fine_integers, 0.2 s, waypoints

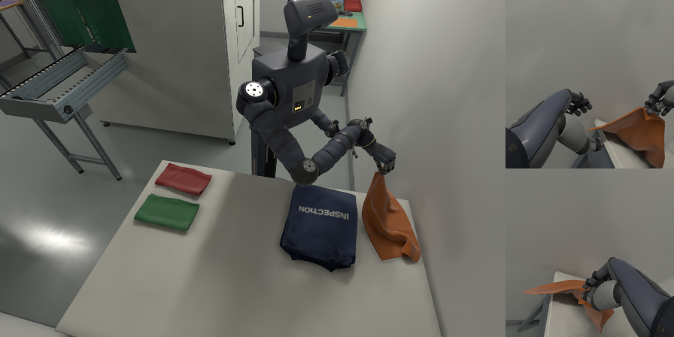R 485 149 1005, 27 11 -96, 90 33 29, 1, tips 17 37 125, 21 54 127, 3 52 126, -13 47 122, -28 49 109. L 341 261 911, 87 -47 -17, -50 -81 -31, 60, tips 15 -9 125, 21 -84 125, 4 -84 125, -13 -84 122, -28 -87 109. Base. Camera 712 -673 1767, -54 38 -75, 58 81 -1
48505,14851,100516,16856,24307,3719,72,1688,3709,12486,2076,5397,12664,325,5165,12599,-1279,4745,12177,-2801,4914,10922,34119,26063,91088,21348,-9143,19410,5959,1495,-945,12465,2078,-8393,12514,411,-8414,12515,-1268,-8446,12176,-2762,-8659,10925,0,0,0

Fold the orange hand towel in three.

47312,16001,102348,15608,24899,4352,0,1931,7286,10650,1913,3087,11609,466,4113,12046,-1267,4775,12154,-2792,4939,10920,34109,26062,91085,21353,-9139,19408,5971,1501,-942,12466,2075,-8413,12515,415,-8427,12514,-1264,-8457,12175,-2740,-8604,10908,-1,0,6
